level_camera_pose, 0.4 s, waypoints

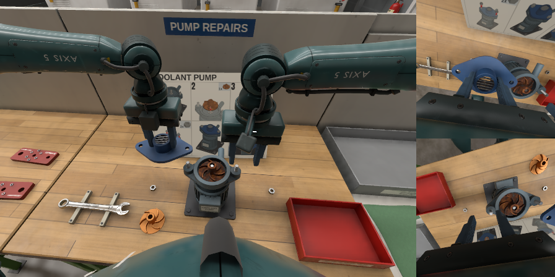R 83 326 262, 1 100 -1, -100 1 9, 45. L -116 329 320, 0 100 -1, 100 0 -9, 45. Base. Head 3 45. Camera 531, 0 70 71, 100 0 0
R521581316501600499400501509045 L471582330500600499600500491045 B500500500 E500500

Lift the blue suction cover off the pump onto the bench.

R503582319500600499400500508045 L450595337500600499600500491036
